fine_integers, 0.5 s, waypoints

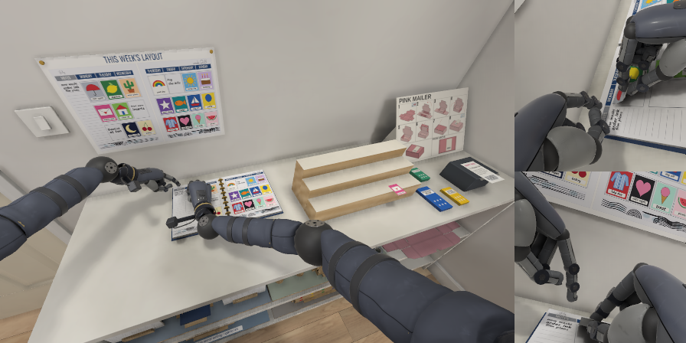R 682 162 38, 65 43 -63, 73 -9 68, 0, tips 15 42 124, 17 52 125, 6 45 62, -10 43 56, -22 42 51. L 677 256 49, 2 -2 -100, -74 67 -3, 0, tips 33 -78 94, 29 -110 122, 6 -41 64, -10 -37 59, -22 -38 54. Base. Head -9 42. Camera 133 -13 605, 73 -11 -67, -15 -99 0
68173,16152,3830,17997,19614,12293,0,1515,4152,12376,1652,5216,12536,642,4527,6242,-1000,4335,5570,-2176,4158,5121,67666,25604,4861,-12618,28634,-478,0,3274,-7790,9443,2870,-11003,12161,570,-4060,6402,-966,-3731,5867,-2218,-3796,5425,0,0,0,-1553,7345

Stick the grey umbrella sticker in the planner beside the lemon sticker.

67973,16125,3373,17997,19606,12287,0,1622,5125,12034,1814,4219,12165,643,4524,6225,-1013,4364,5543,-2110,4077,5159,67785,24988,4630,-12618,28635,-477,0,3245,-7768,9466,2864,-10927,12148,573,-4062,6393,-966,-3734,5858,-2194,-3753,5477,10,0,-4,-1545,7346
